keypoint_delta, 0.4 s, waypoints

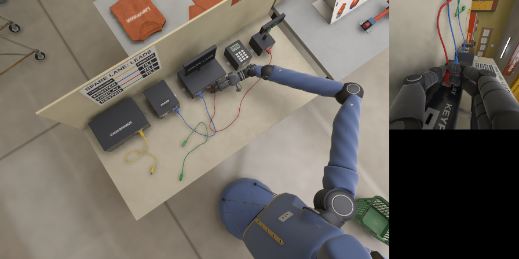R 128 1279 479, -89 26 -38, -22 -96 -14, 2, tips 0 -28 180, 15 -5 165, -15 -1 170. Base. Camera 1339, 1 99 17, 100 -1 0

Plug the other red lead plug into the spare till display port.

R497499503498496499501505500t500519495i500489492m500490495 B500500500
